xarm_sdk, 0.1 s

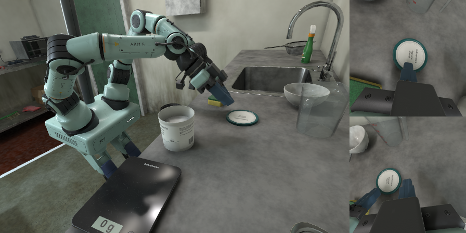R 582 -37 1029, 66 15 -74, 16 -99 -6, 0. L 567 86 967, 63 -10 -77, -3 -99 11, 0. Camera 713 -594 1284, -44 76 -48, 89 46 -9
right.set_servo_cartesian([582.0, -37.0, 1028.6, -175.1, -42.2, 5.7])
right.set_gripper_position(0)
left.set_servo_cartesian([566.8, 86.2, 966.5, 172.1, -39.1, 3.0])
left.set_gripper_position(0)

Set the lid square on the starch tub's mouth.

right.set_servo_cartesian([612.1, -14.9, 987.8, -176.3, -40.7, 5.8])
right.set_gripper_position(2)
left.set_servo_cartesian([593.3, 121.4, 957.0, 175.0, -34.0, 4.5])
left.set_gripper_position(2)
